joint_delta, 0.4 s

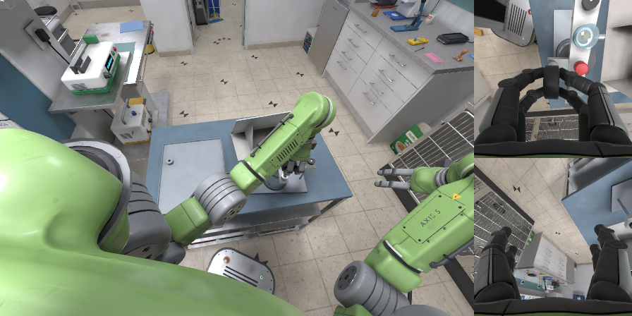R joints 20 -25 84 77 125 142 14, 494 -351 342, 41 -15 -90, 3 99 -15, 126, tips 18 -74 147, 18 74 147, -18 74 147, -18 -74 147. L joints -28 -5 84 37 112 159 -17, 473 -17 270, -1 -1 -100, 91 40 -2, 14, tips 19 13 145, 18 -17 145, -18 -17 145, -18 14 145. Torso joints 848. Base. Head 23 57. Camera 97 26 831, 50 21 -84, 39 -92 0

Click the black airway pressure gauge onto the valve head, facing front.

Rt500500500r500500500 L500493497497536460535486t500461472i500556448m500555450r500448455 B500500500 E500500
